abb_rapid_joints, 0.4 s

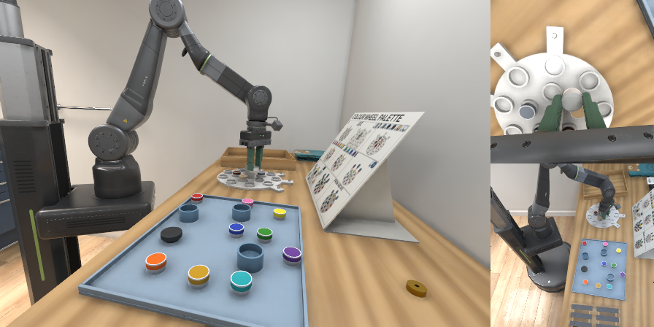R joints 11 32 90 0 58 50, 505 -154 71, 0 0 -100, -88 -48 0, 29. Torso joints 355. Camera 227 -847 249, 32 92 -22, 95 -32 5
MoveAbsJ [11.1,32.0,89.8,-0.1,58.2,50.4], vmax, fine, tool0;
g_MoveTo 28.7;
Set_torso [355.0];

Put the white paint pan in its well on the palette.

MoveAbsJ [7.9,35.9,86.9,0.2,56.9,53.4], vmax, fine, tool0;
g_MoveTo 0.0;
